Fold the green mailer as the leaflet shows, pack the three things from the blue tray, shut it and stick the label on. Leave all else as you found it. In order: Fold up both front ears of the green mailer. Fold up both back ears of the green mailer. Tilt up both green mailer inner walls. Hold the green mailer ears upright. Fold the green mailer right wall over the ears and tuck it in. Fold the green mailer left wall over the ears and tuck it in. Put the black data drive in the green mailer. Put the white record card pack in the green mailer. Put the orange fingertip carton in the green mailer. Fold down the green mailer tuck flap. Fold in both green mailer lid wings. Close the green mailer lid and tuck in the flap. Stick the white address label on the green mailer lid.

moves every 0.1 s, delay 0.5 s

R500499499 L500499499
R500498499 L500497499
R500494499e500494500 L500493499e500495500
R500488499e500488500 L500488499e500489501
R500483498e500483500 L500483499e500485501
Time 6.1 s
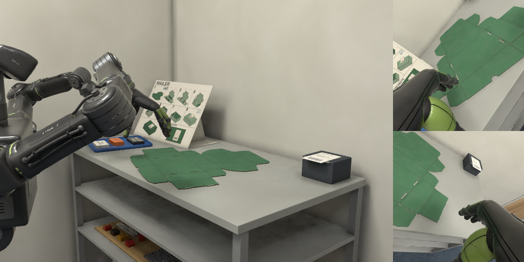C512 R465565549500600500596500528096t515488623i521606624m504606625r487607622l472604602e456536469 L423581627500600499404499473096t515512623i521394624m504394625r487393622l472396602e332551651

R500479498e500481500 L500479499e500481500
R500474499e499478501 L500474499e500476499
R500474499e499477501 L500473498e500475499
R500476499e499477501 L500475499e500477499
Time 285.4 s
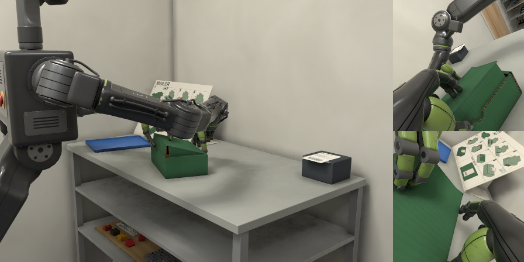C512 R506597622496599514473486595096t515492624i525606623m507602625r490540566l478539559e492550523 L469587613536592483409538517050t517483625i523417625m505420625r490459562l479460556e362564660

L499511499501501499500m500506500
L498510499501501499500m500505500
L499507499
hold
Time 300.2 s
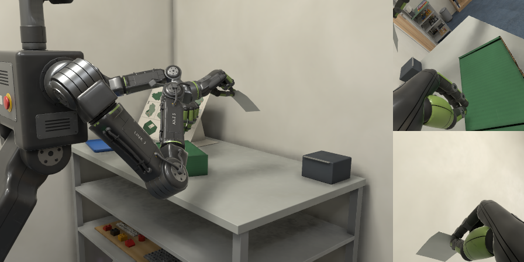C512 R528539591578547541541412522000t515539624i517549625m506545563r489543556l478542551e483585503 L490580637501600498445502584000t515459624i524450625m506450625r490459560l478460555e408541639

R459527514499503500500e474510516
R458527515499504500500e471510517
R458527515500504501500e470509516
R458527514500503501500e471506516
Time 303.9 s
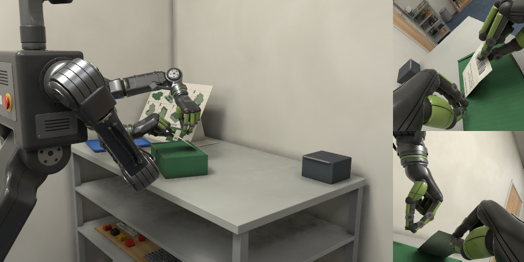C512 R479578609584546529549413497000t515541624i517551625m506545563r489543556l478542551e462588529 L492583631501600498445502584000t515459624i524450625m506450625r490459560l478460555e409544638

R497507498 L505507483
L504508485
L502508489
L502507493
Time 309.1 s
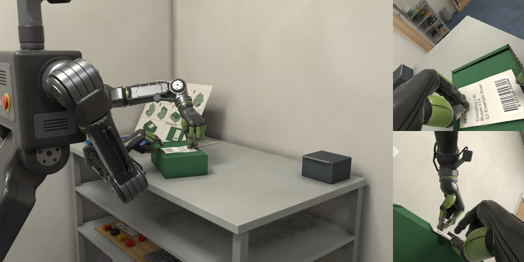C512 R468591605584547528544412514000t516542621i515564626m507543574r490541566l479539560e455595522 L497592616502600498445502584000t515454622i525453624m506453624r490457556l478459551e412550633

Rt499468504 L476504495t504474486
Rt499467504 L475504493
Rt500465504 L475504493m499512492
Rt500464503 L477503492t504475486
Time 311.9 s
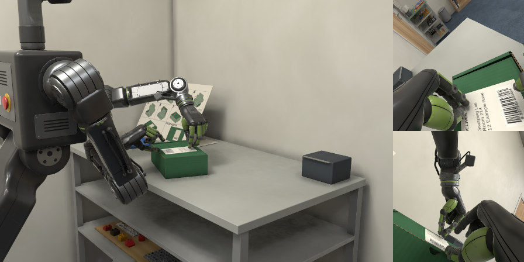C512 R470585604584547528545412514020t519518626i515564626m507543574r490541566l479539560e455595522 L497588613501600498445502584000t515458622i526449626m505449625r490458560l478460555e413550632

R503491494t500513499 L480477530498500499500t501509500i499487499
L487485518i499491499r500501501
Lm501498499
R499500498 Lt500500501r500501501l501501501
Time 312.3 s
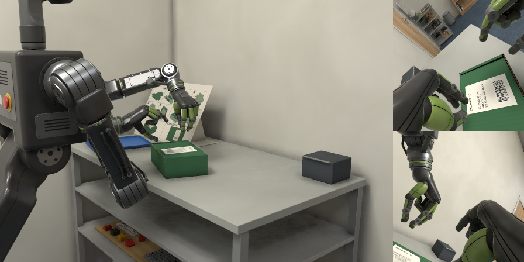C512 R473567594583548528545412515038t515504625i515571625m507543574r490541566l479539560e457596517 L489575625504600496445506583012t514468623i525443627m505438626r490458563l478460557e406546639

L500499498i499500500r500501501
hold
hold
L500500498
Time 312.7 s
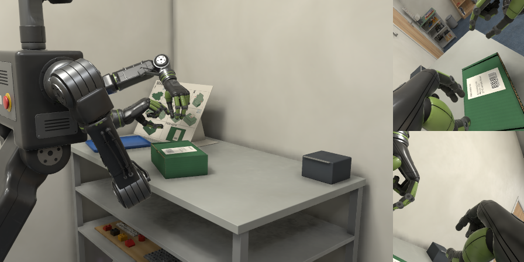C512 R474562591584547528545412515020t515522624i515571626m507543574r490541566l479539560e458596516 L482568636505600493445509583034t515478624i524429626m505429626r490459565l478460559e400543644

hold
hold
hold
hold
hold
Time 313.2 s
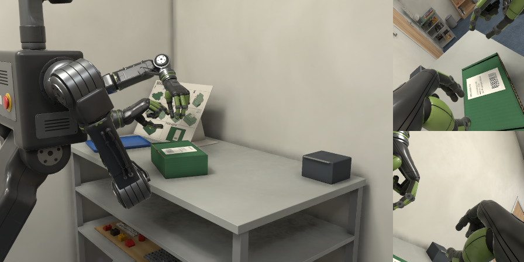C512 R474562591584547528545412515020t515522624i515571626m507543574r490541566l479539560e458596516 L482568636505600493445508583034t515478625i523428626m506429625r490460566l479461560e400542644

hold
hold
hold
hold
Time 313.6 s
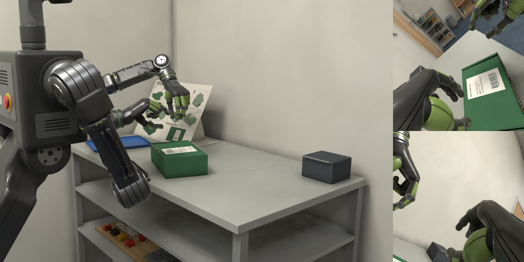C512 R474562591584547528545412515020t515522624i515571626m507543574r490541566l479539560e458596516 L482568635505600493445508583034t515478625i523428626m506429625r490460566l479461560e400542644

hold
hold
hold
hold
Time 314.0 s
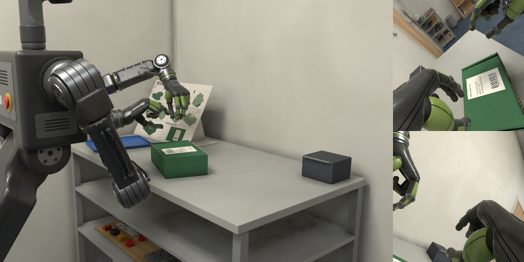C512 R474562591584547528545412515020t515522624i515571626m507543574r490541566l479539560e458596516 L482568635505600493445508583034t515478625i523428626m506429625r490460566l479461560e400542644

done
